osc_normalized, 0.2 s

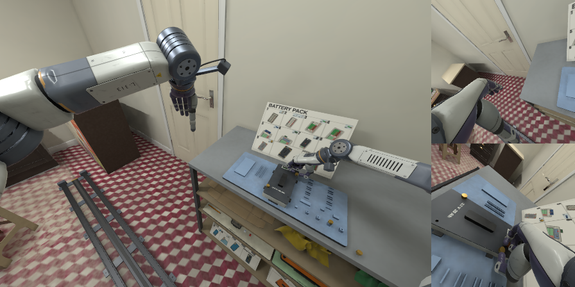R 506 -500 42, 0 -1 -100, 84 54 -1, 8, tips 18 30 106, 18 63 108, 6 43 74, -10 41 66, -22 39 60. L 589 -40 341, 0 0 -100, -100 0 0, 96, tips 15 12 123, 21 -106 124, 4 -106 125, -13 -107 122, -28 -104 102. Base. Camera 135 -20 560, 79 -18 -58, -23 -97 0

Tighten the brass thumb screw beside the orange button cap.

[0.003, 0.008, 0.000, 0.009, 0.000, 0.529, 0.83, 0.000, 0.000, 0.000, 0.000, 0.000, 0.000, 0.000, 0.000, 0.000, 0.000, 0.000, 0.000, 0.000, 0.000, 0.000, 0.000, 0.000, 0.000, 0.000, 0.000, 0.000, -1.00, 0.000, 0.000, 0.000, 0.000, 0.000, 0.000, 0.000, 0.000, 0.000, 0.000, 0.000, 0.000, 0.000, 0.000, 0.000, 0.000, 0.000, 0.000]
